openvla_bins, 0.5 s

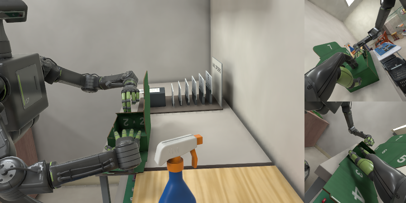R -94 202 949, 2 68 74, -16 -72 67, 49, tips 69 88 86, 35 147 92, 5 156 99, -23 148 93, -50 126 78. L -104 43 1170, 10 94 -32, 0 32 95, 36, tips 15 -21 124, 23 -73 126, 6 -72 125, -10 -40 66, -21 -39 60. Base. Camera 1272, -7 -95 -29

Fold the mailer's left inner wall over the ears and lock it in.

128 128 128 128 128 128 120 128 128 128 127 127 129 128 128 128 128 128 128 129 128 127 126 131 118 115 133 129 16 129 120 127 128 133 127 128 134 127 128 128 127 128 128 127 128 128 128
